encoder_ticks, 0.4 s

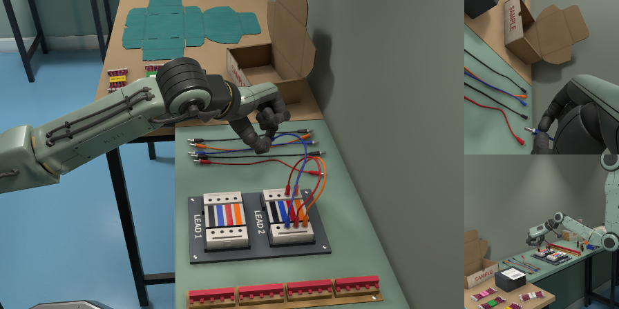R joints -9 -6 118 23 -61 -64, 562 142 108, 52 -10 -85, 45 88 17, 0, tips 22 44 129, 25 65 131, 8 54 76, -13 52 68. Torso joints 676. Base. Camera 416 -525 633, 8 77 -64, 100 -9 1
1950,1977,3387,2305,1353,1321,0,22,44,129,25,65,131,8,54,76,-13,52,68,676,0,0,2048

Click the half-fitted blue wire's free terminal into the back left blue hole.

2048,1949,3358,2481,1368,981,0,23,48,127,26,60,129,8,54,77,-13,52,68,676,0,0,2048
